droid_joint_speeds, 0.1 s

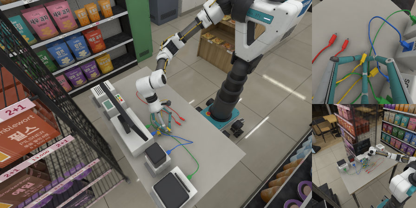R joints 48 25 -52 92 73 -82 41, 587 11 11, -7 52 -85, 99 13 0, 7, tips 0 -14 198, 5 6 197, -4 6 196. Torso joints 339. Base. Camera 831 341 801, -30 -52 -80, -82 56 -6

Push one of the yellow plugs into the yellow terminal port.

[-0.01, 0.12, 0.12, 0.25, 0.03, -0.04, 0.26, 0.89, 0.000, 0.061, -0.026, -0.071, -0.040, -0.040, 0.071, -0.040, -0.040, 0.000, 0.000, 0.000, 0.00]
